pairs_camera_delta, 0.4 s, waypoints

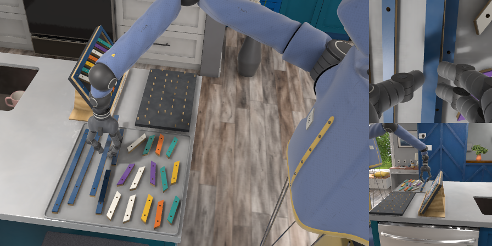R -305 103 1563, -6 73 68, 99 10 -2, 14, tips 0 -19 176, 15 17 178, -15 18 178. Base. Camera 2149, 6 -74 -67

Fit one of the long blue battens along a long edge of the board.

position x=+67 y=-91 z=+100 rotation rx=+0.2 ry=+0.6 rz=+0.0 grip=-14 thumb thumb_x=+0 thumb_y=+12 thumb_z=-5 index index_x=+0 index_y=-9 index_z=-3 middle middle_x=+0 middle_y=-8 middle_z=-3 | base forward=+0 left=+0 turn_left=+0.0
